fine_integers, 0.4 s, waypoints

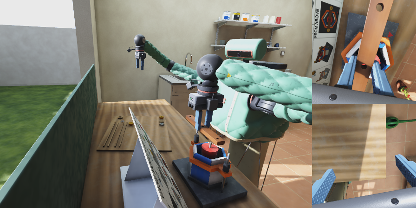R 568 -557 1175, 0 0 -100, 0 -100 0, 110. L 611 335 1074, 0 -1 -100, -100 8 0, 27. Camera 991 786 1344, -37 -87 -32, -92 38 3
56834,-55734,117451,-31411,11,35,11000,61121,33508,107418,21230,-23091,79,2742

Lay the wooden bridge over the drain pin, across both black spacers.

56791,-55725,117489,-31421,10,22,11000,60933,36849,107572,21483,-22851,68,0
